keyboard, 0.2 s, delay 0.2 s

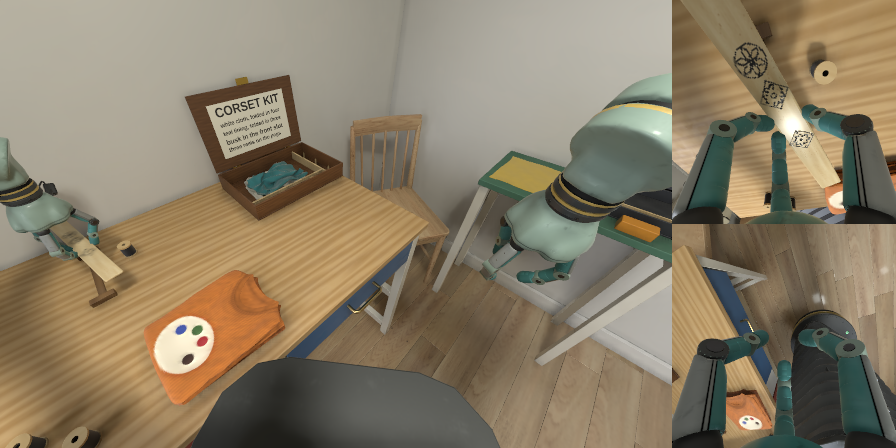R 274 326 253, 2 98 17, -11 17 -98, 40, tips 0 -28 147, 24 14 147, -24 14 147. L -614 450 400, 0 100 0, 53 0 85, 29, tips 0 31 147, 12 -14 143, -11 -14 143. Base. Camera 551, 0 68 73, 100 0 0

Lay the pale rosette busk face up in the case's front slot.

L> d12 r1 w6 q8 x15
